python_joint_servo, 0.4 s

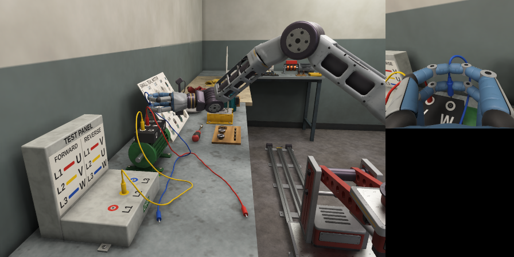R joints 117 50 82 -54 -56 127, 82 -831 224, 26 -96 0, -96 -26 0, 0, tips 19 -6 130, 18 6 131, -18 11 129, -18 -11 130. Torso joints 318. Base. Camera 1052 -494 458, -93 -16 -32, -16 99 -1
arm.servo_j([2.034, 0.867, 1.424, -0.936, -0.976, 2.223])
arm.gripper.move(0.000)
arm.move_thumb(0.019, -0.006, 0.130)
arm.move_index(0.018, 0.006, 0.131)
arm.move_middle(-0.018, 0.011, 0.129)
arm.move_ring(-0.018, -0.011, 0.130)
torso.move(0.318)
base.move(0.000, 0.000, 0.000)

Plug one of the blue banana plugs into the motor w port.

arm.servo_j([2.036, 0.894, 1.432, -0.904, -1.015, 2.214])
arm.move_thumb(0.019, 0.012, 0.116)
arm.move_index(0.018, -0.022, 0.107)
arm.move_middle(-0.018, -0.015, 0.110)
arm.move_ring(-0.018, 0.016, 0.109)
